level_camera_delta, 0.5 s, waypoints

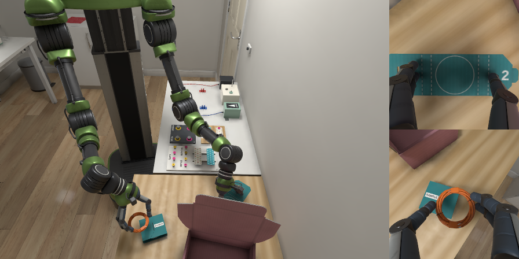R -181 843 396, 34 82 -46, -75 -6 -66, 69, tips 0 -43 145, 12 38 146, -12 47 146. L 183 914 515, 27 94 -21, -68 3 -73, 126, tips 0 75 145, 12 -74 147, -12 -74 146. Base. Camera 1692, 2 68 73, 100 -3 0

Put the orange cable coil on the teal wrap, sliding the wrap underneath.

R500500500500500500485t500503500i500500500m500495500 L408502530501539500500t500500500m500503501 B500500500
